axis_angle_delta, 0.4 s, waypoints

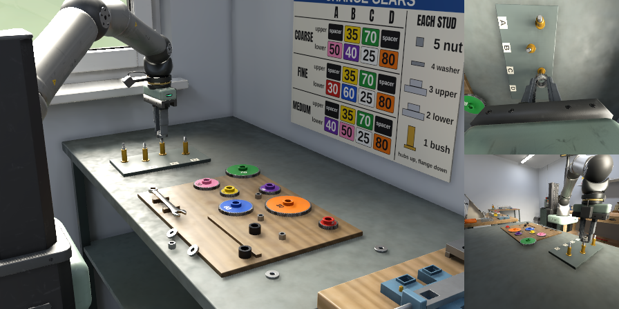R 530 -479 87, 0 0 -100, 100 10 0, 21. Base. Camera -875 54 506, 84 -45 -32, -48 -88 -1

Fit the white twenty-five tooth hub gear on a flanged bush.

position: 0.0 0.0 -1.0; rotation: -0.85 -0.52 0.05 0.3; gripper: 0.0
base: 0.0 0.0 0.0
